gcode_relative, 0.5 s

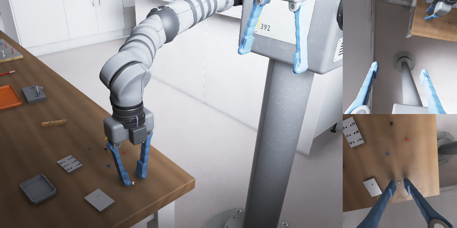R 651 33 27, 0 0 -100, -100 4 0, 24. L 380 168 293, 0 0 -100, 0 -100 0, 124. Camera 931 535 519, -53 -68 -50, -79 62 0

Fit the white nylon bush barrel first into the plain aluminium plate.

T1 G91 G1 X0.2 Y-2.4 Z-2.8 A0.0 B0.0 C-6.8 S24.0
